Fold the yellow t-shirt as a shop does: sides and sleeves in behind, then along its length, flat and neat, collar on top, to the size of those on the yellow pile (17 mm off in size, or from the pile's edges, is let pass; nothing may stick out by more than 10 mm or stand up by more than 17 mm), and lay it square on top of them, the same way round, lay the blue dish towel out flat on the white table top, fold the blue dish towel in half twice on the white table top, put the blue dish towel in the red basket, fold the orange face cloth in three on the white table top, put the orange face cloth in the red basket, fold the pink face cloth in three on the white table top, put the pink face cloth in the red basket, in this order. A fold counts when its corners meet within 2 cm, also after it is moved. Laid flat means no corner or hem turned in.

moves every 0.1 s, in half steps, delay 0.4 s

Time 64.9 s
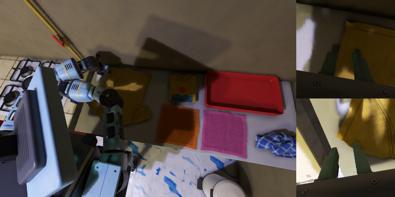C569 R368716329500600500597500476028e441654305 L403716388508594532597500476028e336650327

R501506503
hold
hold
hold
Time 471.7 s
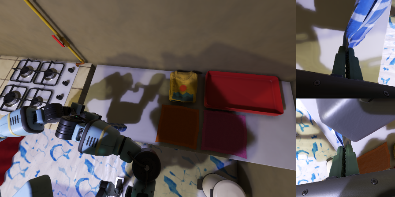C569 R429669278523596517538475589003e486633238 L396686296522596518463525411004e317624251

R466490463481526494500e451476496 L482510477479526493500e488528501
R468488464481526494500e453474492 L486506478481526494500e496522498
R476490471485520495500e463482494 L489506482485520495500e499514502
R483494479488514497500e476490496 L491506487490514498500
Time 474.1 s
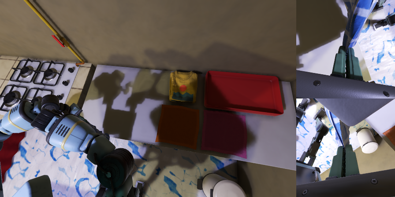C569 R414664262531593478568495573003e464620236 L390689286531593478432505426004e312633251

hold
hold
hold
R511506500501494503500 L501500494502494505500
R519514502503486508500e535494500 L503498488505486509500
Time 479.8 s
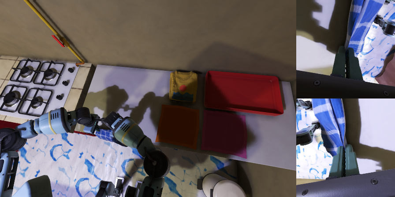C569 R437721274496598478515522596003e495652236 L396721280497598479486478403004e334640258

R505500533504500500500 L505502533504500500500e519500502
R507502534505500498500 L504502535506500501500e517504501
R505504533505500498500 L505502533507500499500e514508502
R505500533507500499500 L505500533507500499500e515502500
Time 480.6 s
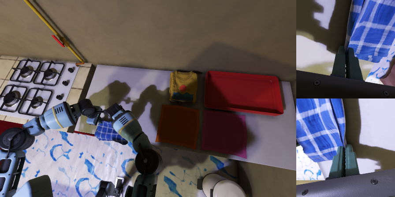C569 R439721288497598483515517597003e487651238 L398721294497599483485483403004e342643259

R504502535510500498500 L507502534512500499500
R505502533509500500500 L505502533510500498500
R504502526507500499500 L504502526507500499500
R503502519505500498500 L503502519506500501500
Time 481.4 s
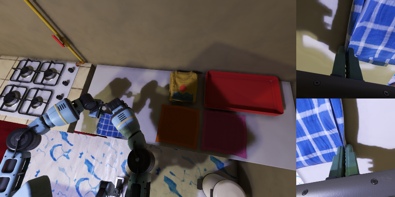C569 R441721301499600494515506599003e479652239 L400722307499600494485494401004e348645259

R501496503502500501540 L501496503501500498540
R501494503502500501538 L501494503503500499538
R499494502503500499500 L501494503
R499496502
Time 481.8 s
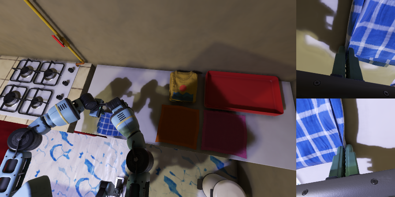C569 R441721302500600495516505599003e478653239 L400722308498600495485495401004e349645259

hold
hold
hold
R501486498502500501500 L500484500502500501500
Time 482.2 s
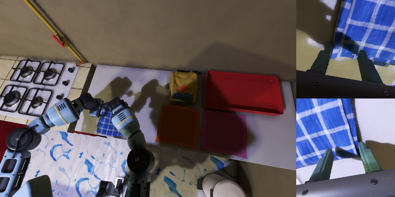C569 R442721302499600496516504599048e479652239 L400721309499600497485497401048e348645259

R503470497504500500500 L498470499504500500500e487474501
R513456491510500498500 L493460490507500499500e471462500
R519454478514500498500e568456489 L489462480507500499500e461460498
R527458468519500497500 L486468472507500499500e454466495
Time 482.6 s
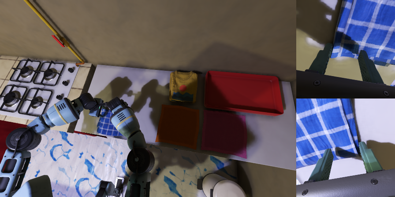C569 R442720303500600497516503599050e479652239 L400721309499600497485497401050e348645259

R531466461521500498500 L486480467507500499500e457470494
R531476455521498498500 L487488466505500498500
R529478451521498498500 L487490466505500498500
R526484448521500496500 L486494467504500500500
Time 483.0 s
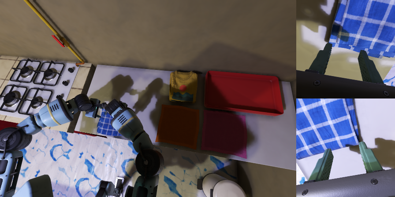C569 R444711299501600505516494599050e489645238 L398713306500600502485502401050e342638259

R523488444523500497500 L487496470
R519494443523500497500 L488498473503500499500
R515498443523500497500 L490498474
R513500442521500496500e536490474 L491500476
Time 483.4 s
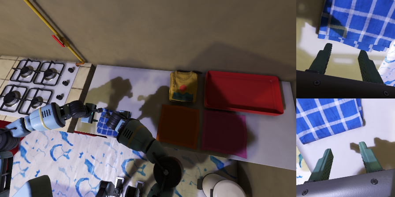C569 R451706290503598522515478596050e506638232 L395710299501600507485507401050e333632257

R513502442521500496500 L492500479
R510502443523500497500 L492502479
R509504441523500497500 L492504479
R509504441521500496500 L491502481e491492496
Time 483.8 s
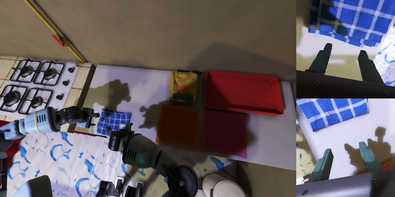C569 R455705279505593537515463592050e518636225 L393709294501600509485509402050e328630256

R510506443521500496500 L493502481
R509504456517500497500 L494502484
R505502469512500499500 L496502489
R502502486505500498500
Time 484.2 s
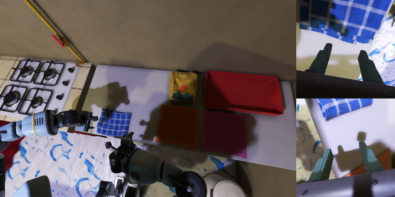C569 R457705265508584554513445583050e524636220 L391710289501600509485509401050e325629255

R500500496 L499500497
hold
L500500500
hold
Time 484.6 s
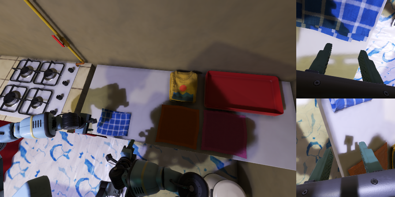C569 R459706256509577563512436576050e526640218 L390710286501600509485509402050e323628254

hold
L513502501
L528504502497500501500
L543506502493500501500
L551508503493500501500
L556510503493500501500e556512512
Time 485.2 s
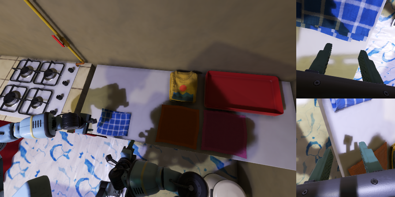C569 R459706256510577563512436576050e526640218 L390710286501600509485509401050e323628254

Re499494502 L556512503493500501500e559512509
L551518503e558516508
L548524506497500501500
L537538506
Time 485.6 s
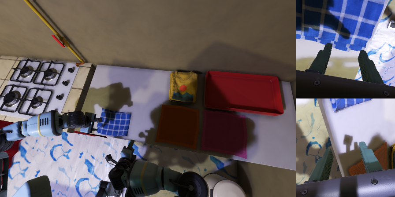C569 R459706256510577563512436576050e526640218 L398711286500600505485505401050e331630257

L527546503
L514538502
L504528502
L499516502
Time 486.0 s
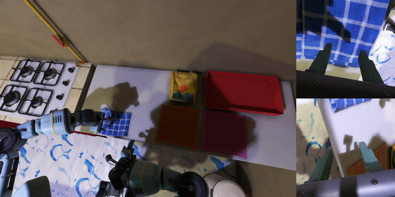C569 R459705256510577563512436576050e526639219 L408714287500600501485501401050e343634259

hold
hold
hold
hold
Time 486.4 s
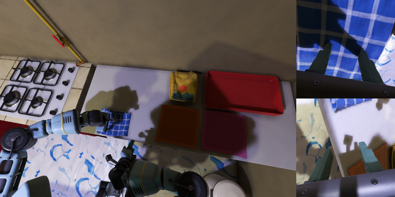C569 R459706256510577563512436576050e526639219 L413723287499600500485500401050e348640259

L500500500
hold
L500502500
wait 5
L499502497
L499502493
L499502488
L497502481498502499500
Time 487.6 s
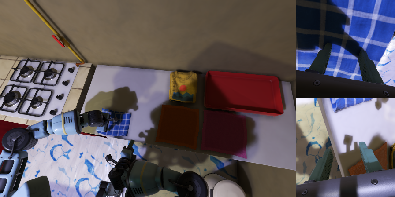C569 R459706256510577563512436576050e526639219 L413724288499600500485500401050e348640259

L496502479
L496502479
L497502481
L498502486
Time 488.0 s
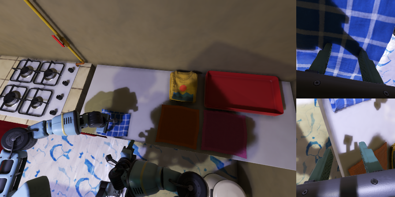C569 R459706256510577563512436576050e526639219 L413724286499600501485501401050e347640259

L500502491
hold
hold
hold
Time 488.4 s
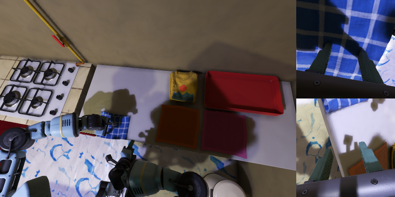C569 R459706256510577563512436576050e526639219 L412724282500600500484500401050e345640259

L499484497501500498500
L497468497503500497500
L484458491514500498500
L471456481526500496500
L463462475533500495500
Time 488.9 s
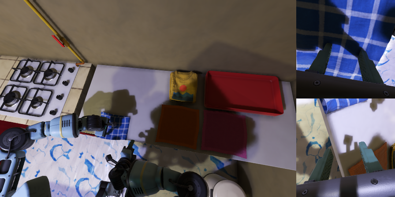C569 R459706256510577563512436576050e526639219 L412724281500600500485500401050e345639259

L460470471533500495500
L462478472533500495500
L464484473535500496500e468468488
L468490474535500496500
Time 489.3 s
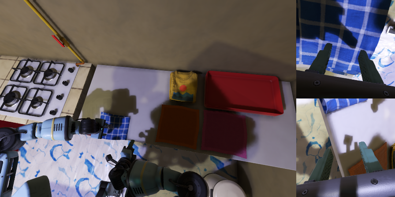C569 R459706256510577563512436576050e526639219 L409716278502599510485510402050e338632258

L469494475535500496500
L472498479536500494500
L475506478535500496500
L479510479535500496500
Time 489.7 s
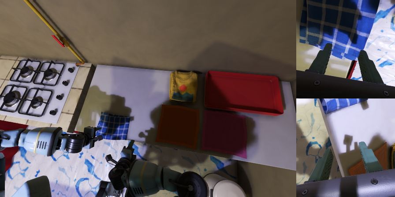C569 R459706256510577563512436576050e526639219 L401711272506593535485536408050e329624255

L480512480536502494500e507550510
L482514481536502494500e500574509
L481518483536500494500e499590506
L484528486536500494500e505598502
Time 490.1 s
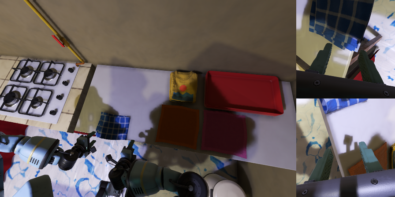C569 R459706256510577563512436576050e526639219 L395711268509583556487557419050e327626255

L487532490533500495500e509596495
L493532492528500497500e501586492
L497526497519500497500e494566489
L498516499510500498500e493536492
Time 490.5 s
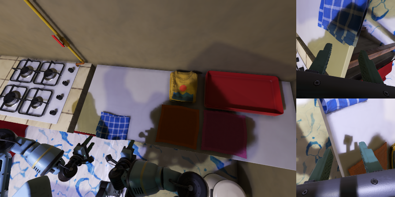C569 R459706256510577563512436576050e526639219 L390714263513562577490578438050e327641257

hold
hold
hold
L502506505500500500494e495506498
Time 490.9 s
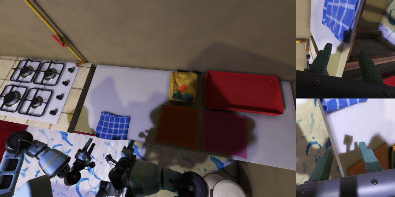C569 R459706256510577563512436576050e526639219 L388720262514546588493589455050e328659255

L501510512e487514494
L503514519500500500494e480518491
L505514524500500500494e474520488
L503510528500502500494e472518485
